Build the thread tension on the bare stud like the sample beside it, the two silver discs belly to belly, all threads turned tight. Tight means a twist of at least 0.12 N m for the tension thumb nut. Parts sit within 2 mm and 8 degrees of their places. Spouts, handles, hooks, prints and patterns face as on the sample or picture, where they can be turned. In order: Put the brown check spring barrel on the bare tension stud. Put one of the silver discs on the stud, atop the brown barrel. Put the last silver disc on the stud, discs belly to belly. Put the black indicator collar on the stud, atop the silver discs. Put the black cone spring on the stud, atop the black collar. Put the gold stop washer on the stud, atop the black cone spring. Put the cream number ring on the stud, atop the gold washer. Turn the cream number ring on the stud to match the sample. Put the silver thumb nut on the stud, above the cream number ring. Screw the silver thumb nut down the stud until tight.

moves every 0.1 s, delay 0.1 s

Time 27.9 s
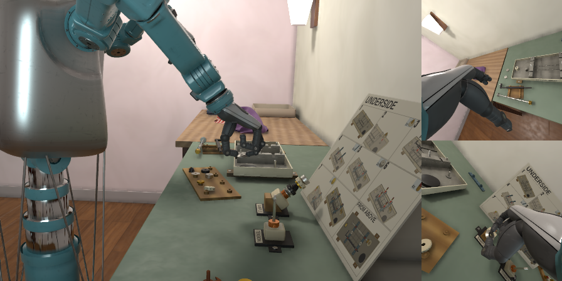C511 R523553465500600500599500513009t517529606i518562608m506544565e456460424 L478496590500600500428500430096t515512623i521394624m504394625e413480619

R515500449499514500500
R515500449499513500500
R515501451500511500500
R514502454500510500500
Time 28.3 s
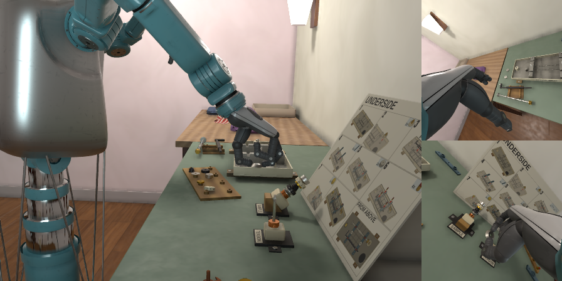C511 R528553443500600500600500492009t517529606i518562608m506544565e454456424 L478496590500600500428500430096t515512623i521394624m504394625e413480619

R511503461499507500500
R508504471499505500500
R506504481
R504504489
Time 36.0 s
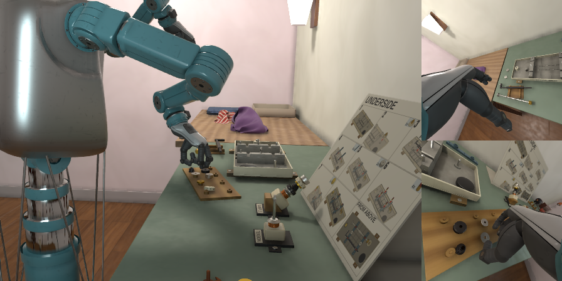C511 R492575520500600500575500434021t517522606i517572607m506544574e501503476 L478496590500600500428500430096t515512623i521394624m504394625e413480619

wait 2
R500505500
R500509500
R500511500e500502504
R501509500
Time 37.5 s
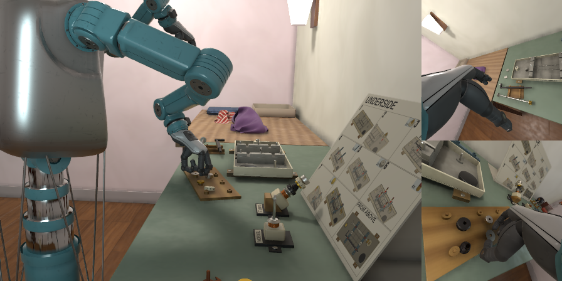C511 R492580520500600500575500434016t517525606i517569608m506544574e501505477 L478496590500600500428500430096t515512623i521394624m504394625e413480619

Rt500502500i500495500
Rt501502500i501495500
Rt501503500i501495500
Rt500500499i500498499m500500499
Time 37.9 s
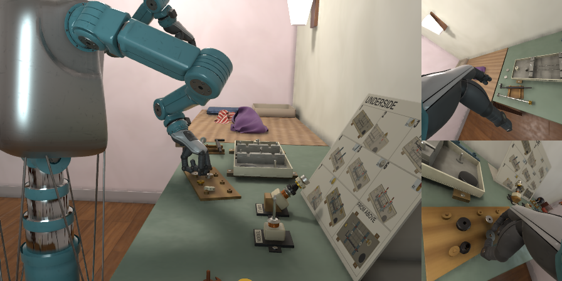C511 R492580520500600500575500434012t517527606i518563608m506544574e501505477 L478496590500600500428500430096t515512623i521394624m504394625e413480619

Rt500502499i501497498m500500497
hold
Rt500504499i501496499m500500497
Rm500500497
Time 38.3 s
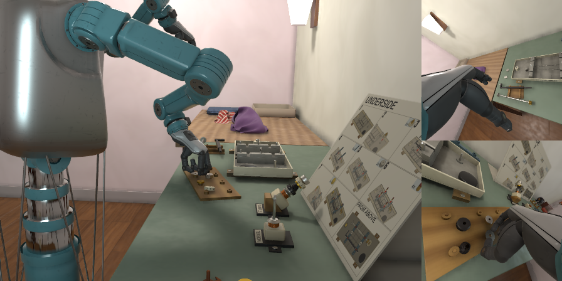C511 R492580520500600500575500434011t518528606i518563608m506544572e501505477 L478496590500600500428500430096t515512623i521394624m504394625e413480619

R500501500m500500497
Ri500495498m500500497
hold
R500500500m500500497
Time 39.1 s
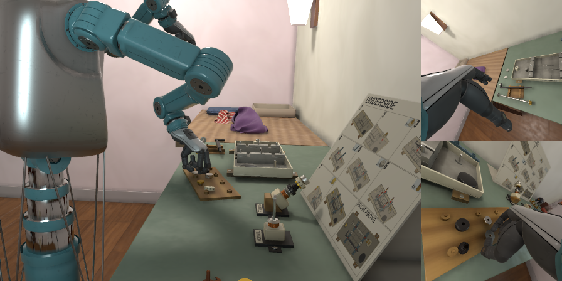C511 R492578520500600500575500434010t518529607i518563608m506544566e501504477 L478496590500600500428500430096t515512623i521394624m504394625e413480619

R505458494500499500500
R511455486500498500500
R517459477500497500500
R524471467500496500500
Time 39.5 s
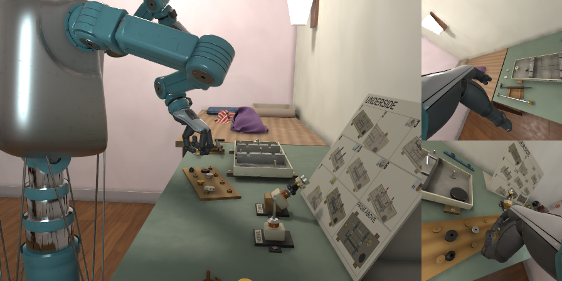C511 R494562517500600500576500435010t518529607i518563608m506544566e501496470 L478496590500600500428500430096t515512623i521394624m504394625e413480619

R529484460500496500500
R531494455499496500500
R529498453499495500500
R526500452500495499500
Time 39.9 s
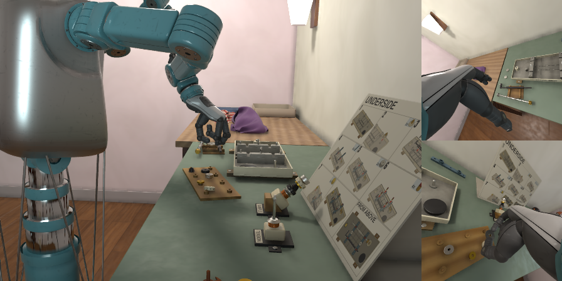C511 R505554501499600500580501440010t518529607i518563608m506544566e492483447 L478496590500600500428500430096t515512623i521394624m504394625e413480619

R524500450500495499500e458477460
R523500449500495500500
R522500449500495500500
R520500449500495499500
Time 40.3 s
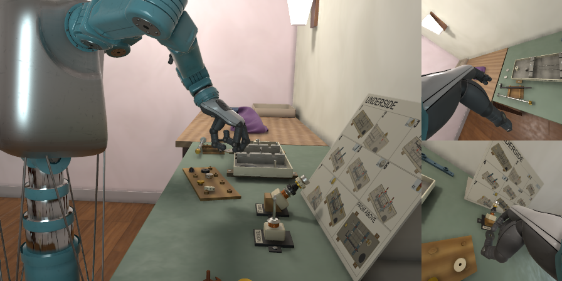C511 R515554479500600500584500446010t518529607i518563608m506544566e474473431 L478496590500600500428500430096t515512623i521394624m504394625e413480619

R519500449500495499500
R519500448500496500500e471486488
R518500448500496500500
R518500448501496500500
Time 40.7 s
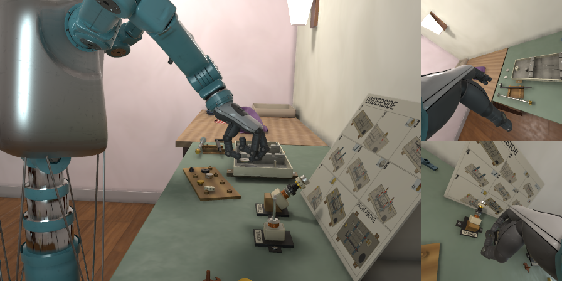C511 R523554457500600500588500452010t518529607i518563608m506544566e460465424 L478496590500600500428500430096t515512623i521394624m504394625e413480619

R517500449500496500500
R517501451500497499500
R515503455500498499500
R512506464500498500500
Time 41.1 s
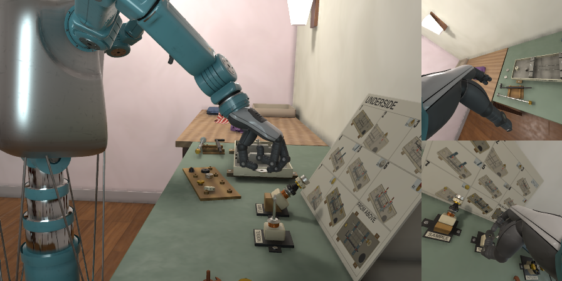C511 R530554435500600500590500457010t518529607i518563608m506544566e455461423 L478496590500600500428500430096t515512623i521394624m504394625e413480619

R509508475
R506508486
R503507493
R501505498
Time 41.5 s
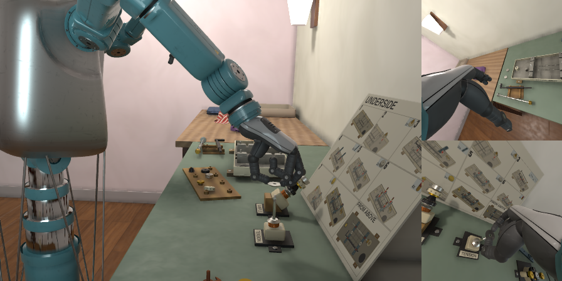C511 R534557423500600500591501458010t518529607i518563608m506544566e458461424 L478496590500600500428500430096t515512623i521394624m504394625e413480619

R500503499
hold
hold
hold
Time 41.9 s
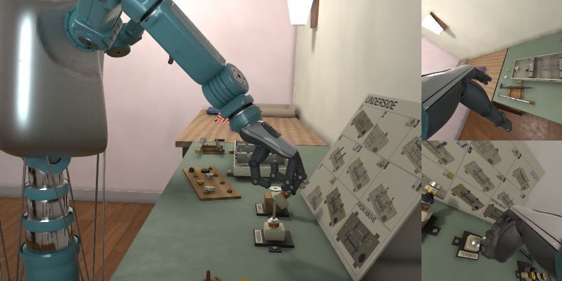C511 R534558422500600500591500458010t518529607i518563608m506544566e458462424 L478496590500600500428500430096t515512623i521394624m504394625e413480619

R500502501
R500505501
R500506500
R500505500
R500504500
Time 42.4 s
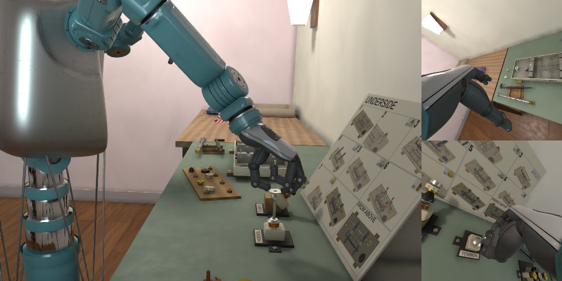C511 R534560423500600500591500458010t518529607i518563608m506544566e459463424 L478496590500600500428500430096t515512623i521394624m504394625e413480619

R500504500
R500506500t499503498m500501499
R500508500
R500512500
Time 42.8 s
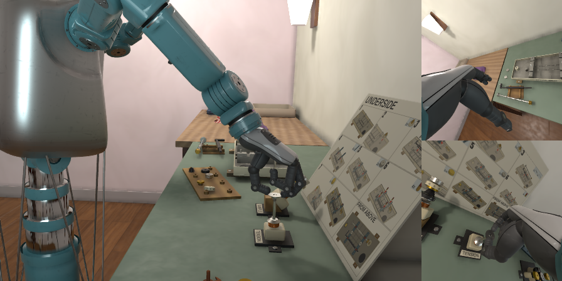C511 R534562423500600500591500458010t518529607i518563608m506544565e459464424 L478496590500600500428500430096t515512623i521394624m504394625e413480619

R500515500
R500516500
R500516500
R500514501
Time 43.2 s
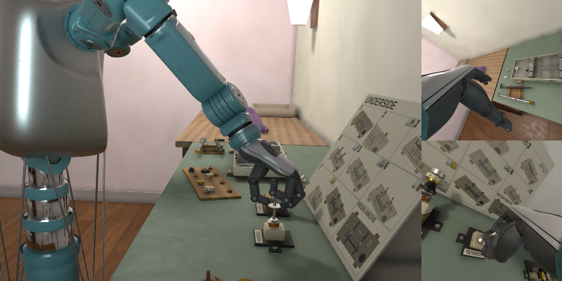C511 R534568423500600500591500458010t517529607i518563608m506545565e461468424 L478496590500600500428500430096t515512623i521394624m504394625e413480619

R500510500
R500506500
R500504500t499502498i501496498
Rt500501499i500499499
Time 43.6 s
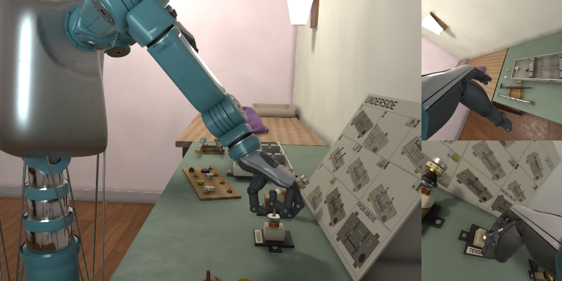C511 R534572423500600500591500458010t517529607i518563608m506545565e462471424 L478496590500600500428500430096t515512623i521394624m504394625e413480619

Rt500499500i500501500
Rt500498500i500501500
Rt500497500i500502500
Rt500497500i500503500
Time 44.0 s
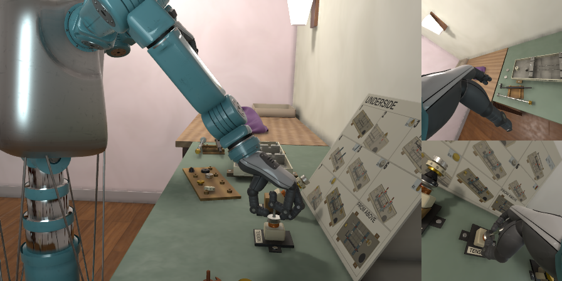C511 R534573423500600500591500458011t517528607i518564608m506545565e463472424 L478496590500600500428500430096t515512623i521394624m504394625e413480619

Rt499495500i499507500m500499502
Rt499495500i499507500m500499505
Rm500499507
Rm500500506
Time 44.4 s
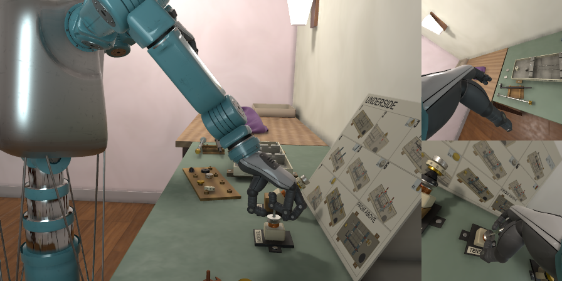C511 R534573423500600500591500458020t516523607i517570608m506544567e463472424 L478496590500600500428500430096t515512623i521394624m504394625e413480619

Rm500500504
hold
Rm500500502
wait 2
R500491500
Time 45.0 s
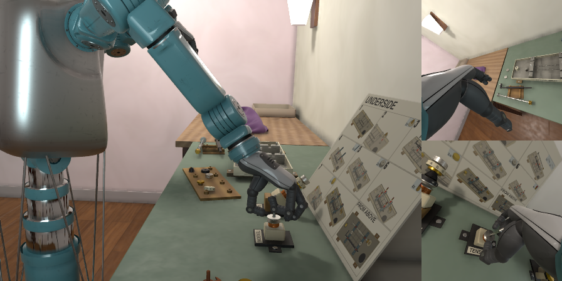C511 R534573423500600500591500458022t516521607i517572608m506544574e463472424 L478496590500600500428500430096t515512623i521394624m504394625e413480619

R500481500
R500468501
R499460505
R493463520e482480497
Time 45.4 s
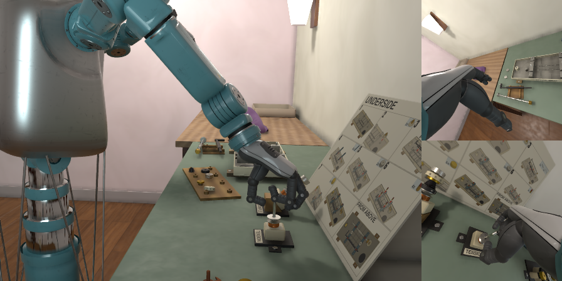C511 R534565423500600500591500458022t516521607i517572608m506544574e460466424 L478496590500600500428500430096t515512623i521394624m504394625e413480619

R488473536e483490496
R485486546500501500500e491499497
R483496549500502500500
R483500551501503500500
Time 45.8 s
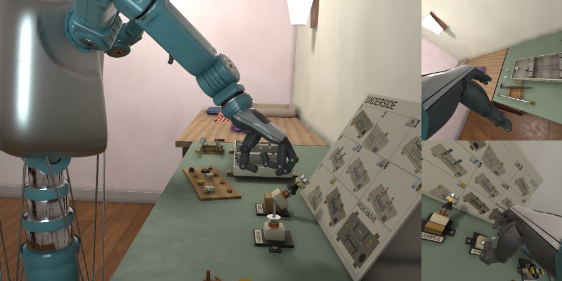C511 R530553436500600500591500458022t516521607i517572608m506544574e454461423 L478496590500600500428500430096t515512623i521394624m504394625e413480619

R483501552501503500500
R482501552500503500500
R483500552500503500500
R483500551500504501500
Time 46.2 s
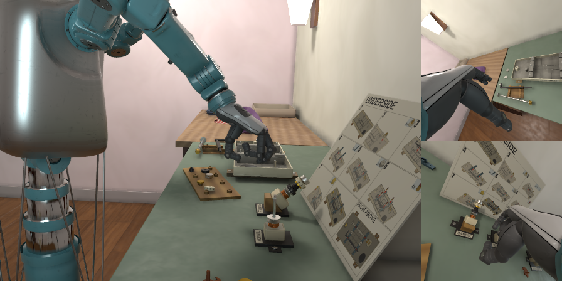C511 R523554458500600500589500454022t516521607i517572608m506544574e459465424 L478496590500600500428500430096t515512623i521394624m504394625e413480619

R483501551500504501500
R482501551500504500500
R482500551500504500500
R483500551500504501500
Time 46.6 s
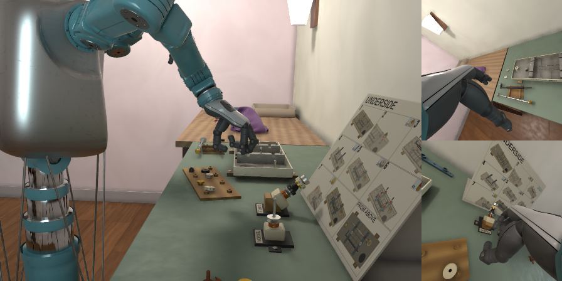C511 R516554480500600500586500449022t516521607i517572608m506544574e474472431 L478496590500600500428500430096t515512623i521394624m504394625e413480619

R483500551500504501500
R482500551500504500500
R482500551500504500500e536521554
R483502551500503500500e531519559
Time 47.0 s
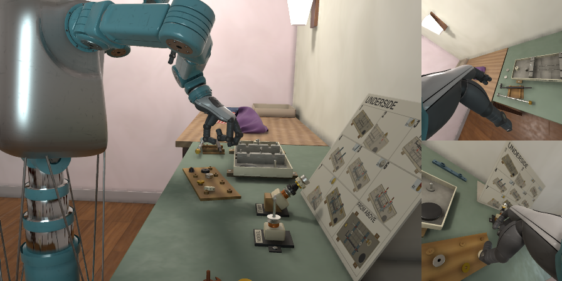C511 R509553502500600500583500444022t516521607i517572608m506544574e492483447 L478496590500600500428500430096t515512623i521394624m504394625e413480619

R484505551500503500500e524521561
R483515548500503501500e516524559
R485525543500503501500e509525554
R489534532500502500500e502524542
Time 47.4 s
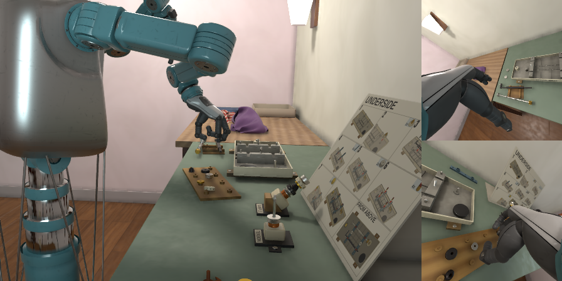C511 R503556523500600500580500440022t516521607i517572608m506544574e503492472 L478496590500600500428500430096t515512623i521394624m504394625e413480619

R493538521500502500500
R496534511
R498527505
R499518502
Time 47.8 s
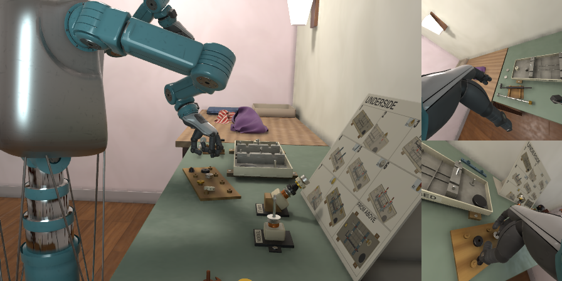C511 R499571534500600500578500437022t516521607i517572608m506544574e503502486 L478496590500600500428500430096t515512623i521394624m504394625e413479619

R500512500
R500506500
R500502500
hold
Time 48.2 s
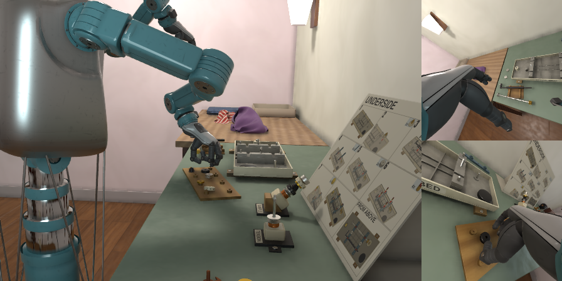C511 R499577534500600500578500437022t516521607i517572608m506544574e502504487 L478496590500600500428500430096t515512623i521394624m504394625e413480619

hold
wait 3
R500505500
R500510500
R500511499
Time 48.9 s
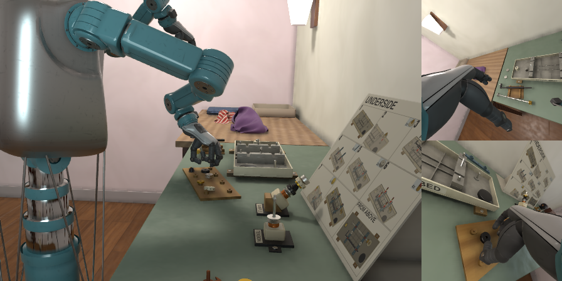C511 R499577534500600500578500437022t516521607i517572608m506544574e502505487 L478496590500600500428500430096t515512623i521394624m504394625e413480619

R500509500
R500507500
R500505500
R500503500
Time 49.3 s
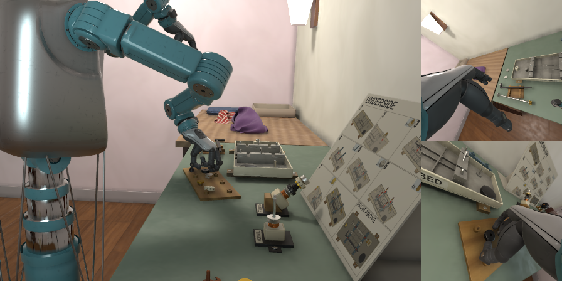C511 R499581534500600500578500437022t516521607i517572608m506544574e501507488 L478496590500600500428500430096t515512623i521394624m504394625e413480619

R500502500
hold
Rt501503500i501497500
Rt501505500i501495500
Ri501495500
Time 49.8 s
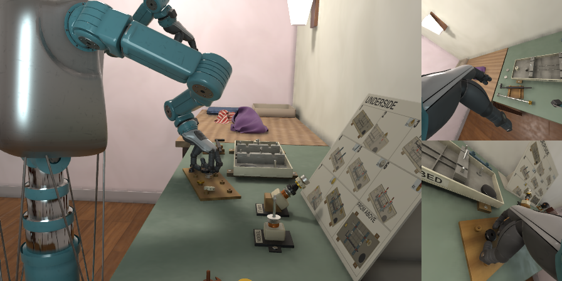C511 R499582534500600500578500437022t516521607i517572608m506544574e501507488 L478496590500600500428500430096t515512623i521394624m504394625e413480619

Ri500495500
Rt500502500i500495500
Rt500502500i500495500
Rt500499500i500499500
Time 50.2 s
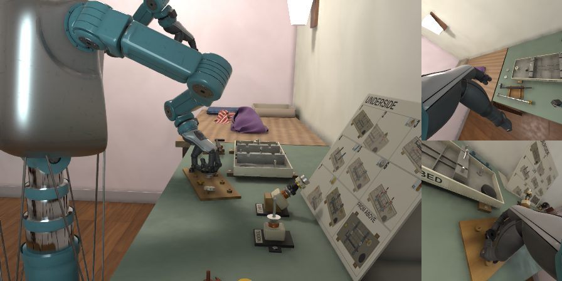C511 R499582534500600500578500437014t517526607i517565608m506544574e501507488 L478496590500600500428500430096t515512623i521394624m504394625e413480619

Rt500501499i501498499m500500499
Rt500503498i501497498m500500497
Rt500504498i501496498
Rt500505498i500494498m500500497
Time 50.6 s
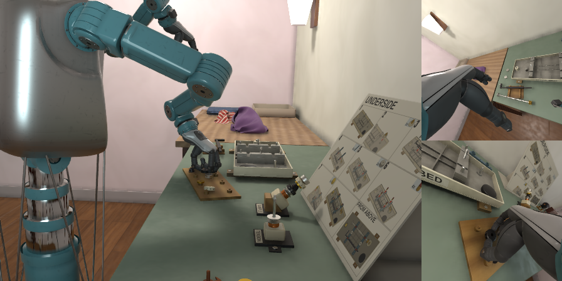C511 R499582534500600500578500437013t517526606i518564608m506544573e501507488 L478496590500600500428500430096t515512623i521394624m504394625e413480619

Rt500503499i500495498m500500497
Rt499501499i500496499m500500497
Rt499501499m500500497
Rm500500497
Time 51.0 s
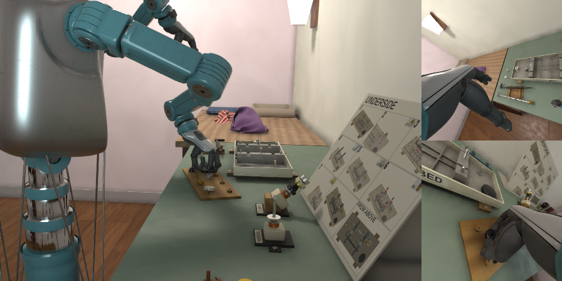C511 R499582534500600500578500437012t518527606i518564608m506544569e501507488 L478496590500600500428500430096t515512623i521394624m504394625e413480619

Rm500500499
R500499500
R500496500
R500489500e503493500
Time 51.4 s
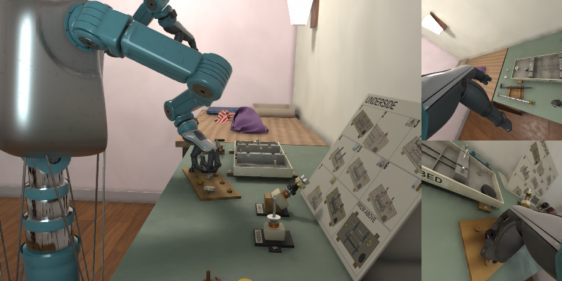C511 R499582534500600500578500437012t517527606i517564608m506544567e501507488 L478496590500600500428500430096t515512623i521394624m504394625e413480619

R501480499e505488498
R502468498500499500500
R502458494500497500500
R505454485500495500500
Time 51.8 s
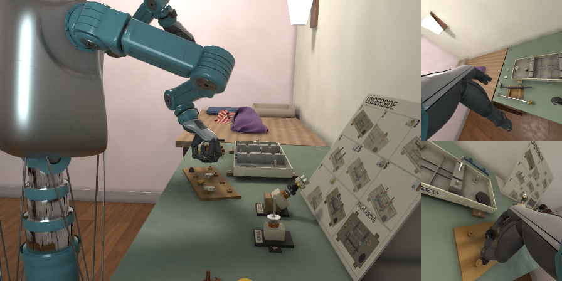C511 R500571533500600500579500438012t517527606i517564608m506544567e503503486 L478496590500600500428500430096t515512623i521394624m504394625e413480619

R509457474500494500500
R513467463500492500500t500502499i501495498m500500499
R515479455499491500500m500500498
R517489450499491500500t500503499i501494497m500500497
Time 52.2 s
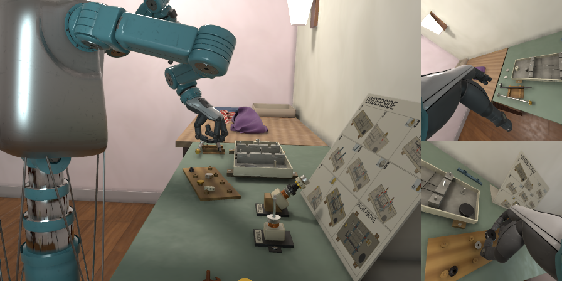C511 R503555521500600501585500447012t518527606i518564608m506544567e503492470 L478496590500600500428500430096t515512623i521394624m504394625e413480619

R518496449500491500500
R518500448500490500500m500501498
R518500448500489500500t500503498
R518500447500489500500m500501499e449473451
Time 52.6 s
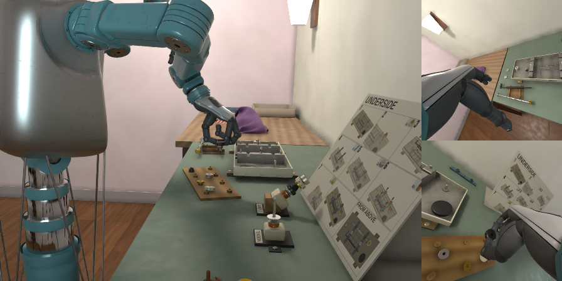C511 R510554499500600500591500459012t518527607i518564608m507545564e489481444 L478496590500600500428500430096t515512623i521394624m504394625e413480619

R518500447500489500500e447476459
R518500448500489500500e450475468
R518500448500489499500e456476478
R517500448500490499500
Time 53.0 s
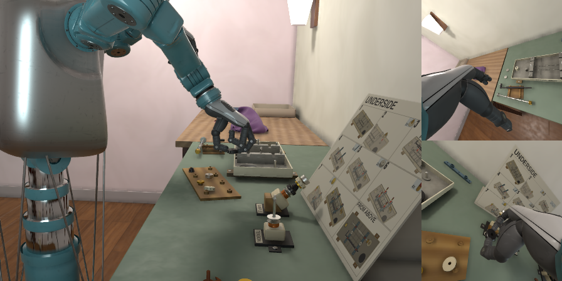C511 R517554477500600500597500475012t518528607i517564608m506545563e467470427 L478496590500600500428500430096t515512623i521394624m504394625e413480619

R517500448500490500500
R518500449500490500500
R519500449501490500500
R518500449501491500500
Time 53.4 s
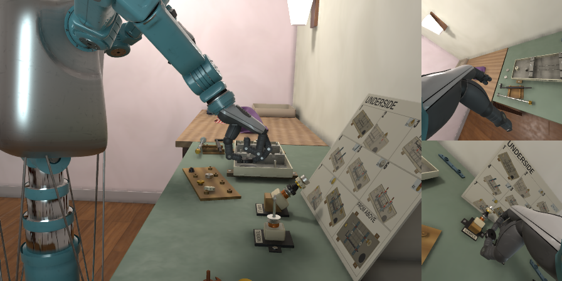C511 R524554454500600500599500490012t518528607i517564608m506545563e455461423 L478496590500600500428500430096t515512623i521394624m504394625e413480619

R518500449500492500500
R517501452500493499500
R516503457500495499500
R512506466500496500500
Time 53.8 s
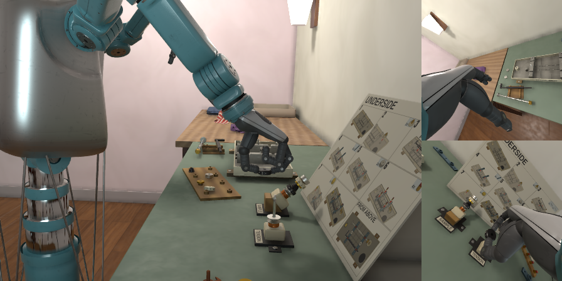C511 R531554432500600500600500501012t518528607i517564608m506545563e458453426 L478496590500600500428500430096t515512623i521394624m504394625e413480619

R509508476500497500500
R505509486
R503508493
R501505498t498502499
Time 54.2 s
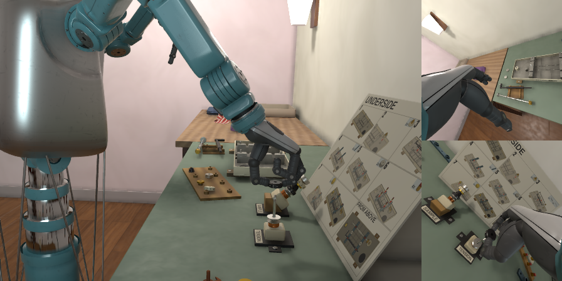C511 R534558423500600500600500504012t518528607i517564608m506545563e465454429 L478496590500600500428500430096t515512623i521394624m504394625e413480619

R501502500t498500499i501495498
R500501500i501496498m500499502
Rm500499503
Rm500499503
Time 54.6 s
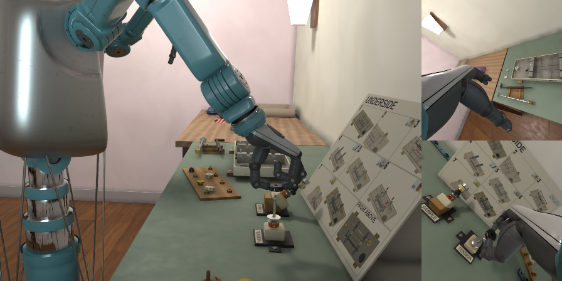C511 R534558423500600500600500504013t517527606i518564608m506545564e465456429 L478496590500600500428500430096t515512623i521394624m504394625e413480619

Rt500501500m500500502
R500501500
R500503500500498500500
R500506500500496500500
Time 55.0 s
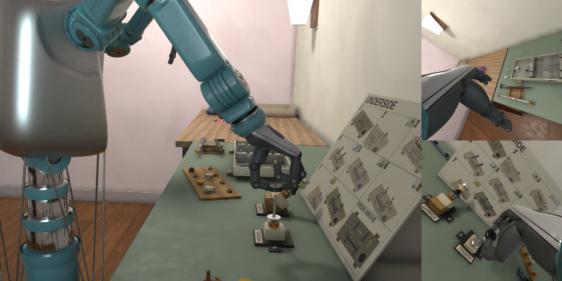C511 R534559423500600500600500504013t517526607i518564608m506544567e465456428 L478496590500600500428500430096t515512623i521394624m504394625e413480619

R500506500
R500505500
R499504499
R500505500
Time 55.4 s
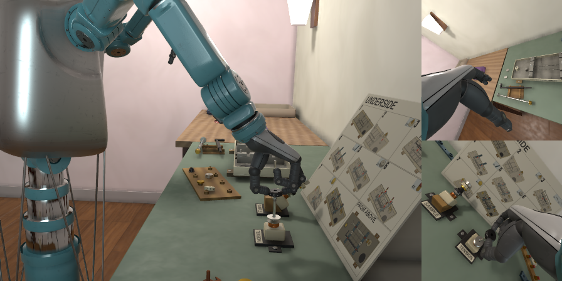C511 R534561423500600500600500508013t517526607i518564608m506544567e466458428 L478496590500600500428500430096t515512623i521394624m504394625e413480619

R500508500
R500512500
R500515500
R500518500
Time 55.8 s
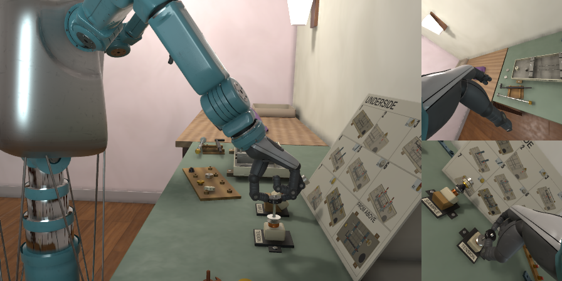C511 R534565423500600500600500508013t517526607i518564608m506544567e466461427 L478496590500600500428500430096t515512623i521394624m504394625e413480619

R500517500
R500514500
R500509500
R500505500t500501499i500498499m500500501
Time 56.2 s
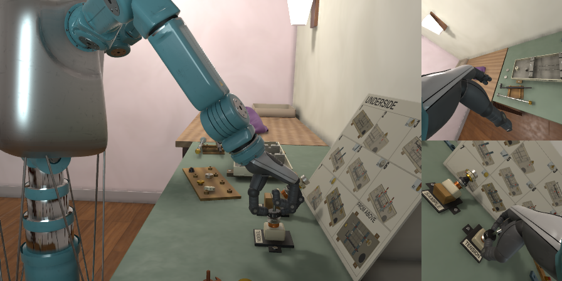C511 R534572423500600500600500508013t517526607i518564608m506544567e466468426 L478496590500600500428500430096t515512623i521394624m504394625e413480619

Ri500499500
Rt500499500i500501500m500500499
Rt500498501i500501500m500500499
Rt500497501i500502500
Rt500497500i500502500
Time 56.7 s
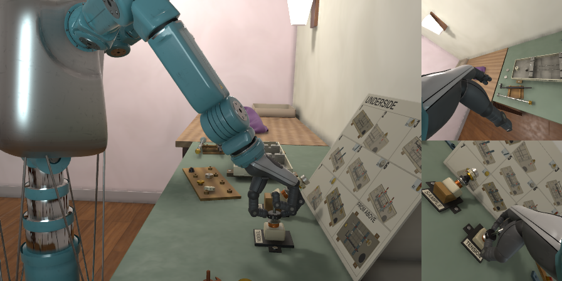C511 R534572423500600500600500508015t517525607i518566608m506544566e466469426 L478496590500600500428500430096t515512623i521394624m504394625e413480619

Rt499494500i499507500m500500501
Rt499497499m500499504
Rm500500505
Rm500500505
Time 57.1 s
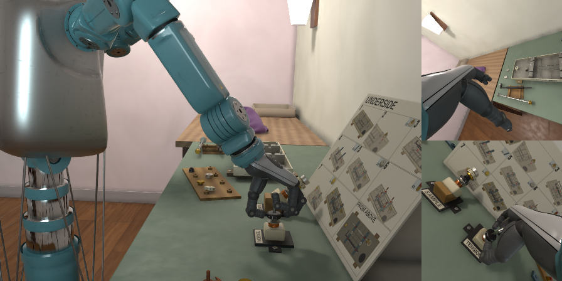C511 R534573423500600500600500508022t516520607i517572608m506544569e466469426 L478496590500600500428500430096t515512623i521394624m504394625e413480619

Rm500500504
hold
hold
R500494500
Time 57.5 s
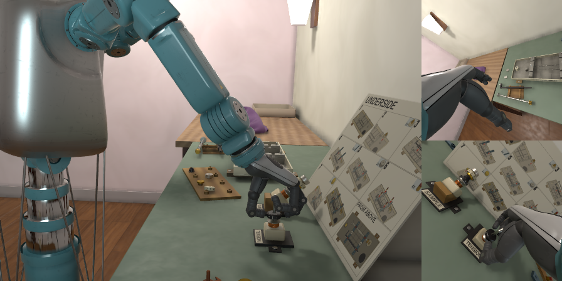C511 R534572423500600500600500508023t516521606i517573608m506544574e466469426 L478496590500600500428500430096t515512623i521394624m504394625e413480619

R500487500
R500479500
R500472501
R500469500
